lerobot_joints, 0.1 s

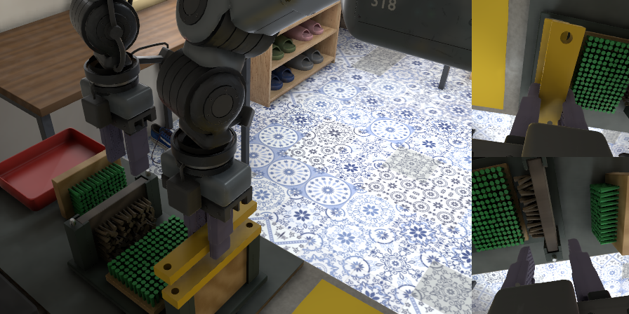R joints -42 133 27 130 -53 9 158, 373 -303 1054, 0 0 -100, 0 -100 0, 42. L joints 117 -15 -124 90 -49 26 -163, 412 -110 1042, 0 0 -100, 0 -100 0, 25. Torso joints 502. Base. Camera 726 191 1488, -62 -51 -60, -63 78 -1
{"right_j1.pos": -42.3, "right_j2.pos": 132.5, "right_j3.pos": 26.7, "right_j4.pos": 129.7, "right_j5.pos": -52.9, "right_j6.pos": 8.9, "right_j7.pos": 157.8, "right_grip.pos": 44, "left_j1.pos": 117.0, "left_j2.pos": -14.5, "left_j3.pos": -123.9, "left_j4.pos": 90.3, "left_j5.pos": -48.6, "left_j6.pos": 25.9, "left_j7.pos": -163.4, "left_grip.pos": 26, "t1.pos": 501.8, "forward.pos": 0.0, "left.pos": 0.0, "turn_left.pos": 0.0}

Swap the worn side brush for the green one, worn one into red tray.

{"right_j1.pos": -43.6, "right_j2.pos": 133.1, "right_j3.pos": 26.9, "right_j4.pos": 128.6, "right_j5.pos": -52.2, "right_j6.pos": 8.6, "right_j7.pos": 157.5, "right_grip.pos": 44, "left_j1.pos": 117.0, "left_j2.pos": -14.5, "left_j3.pos": -123.9, "left_j4.pos": 90.2, "left_j5.pos": -48.6, "left_j6.pos": 25.9, "left_j7.pos": -163.4, "left_grip.pos": 0, "t1.pos": 501.7, "forward.pos": 0.0, "left.pos": 0.0, "turn_left.pos": 0.0}
